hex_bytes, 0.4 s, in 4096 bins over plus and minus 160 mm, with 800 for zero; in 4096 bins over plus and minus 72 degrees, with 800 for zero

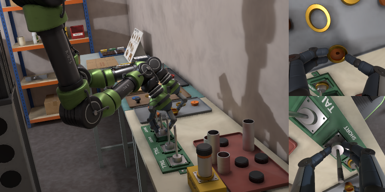R 15 550 1158, -2 100 1, -91 -2 42, 25, tips 0 -21 144, 12 20 146, -12 21 146. L 77 573 1393, 5 100 -2, 96 -5 -26, 36, tips 0 27 129, 12 -27 130, -12 -27 130. Base. Camera 1439, -3 33 94, 99 10 0

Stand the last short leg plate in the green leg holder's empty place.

8067F48647EC8097F2EC58008008008008008008008008008007FF809800800800B6B8008A184080078883180078E82A800800800
